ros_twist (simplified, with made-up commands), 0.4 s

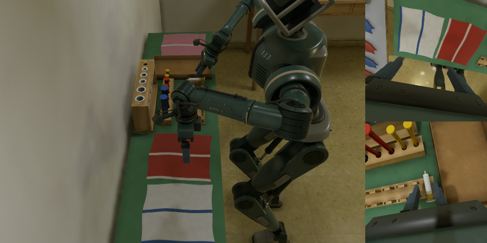R 364 -315 80, 50 2 -87, 2 -100 -1, 32. L 394 367 301, 0 0 -100, 0 -100 0, 110. Base. Camera 346 1184 1195, 5 -72 -69, -100 -3 -4

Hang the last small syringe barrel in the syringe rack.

right_twist: {linear: {x: -0.001, y: -0.003, z: -0.057}, angular: {x: 0.00, y: 0.00, z: 0.00}}
right_gripper: {position: 0.032}
left_twist: {linear: {x: 0.000, y: 0.000, z: 0.000}, angular: {x: 0.00, y: 0.00, z: 0.00}}
left_gripper: {position: 0.110}
cmd_vel: {linear: {x: 0.000, y: 0.000}, angular: {z: 0.000}}
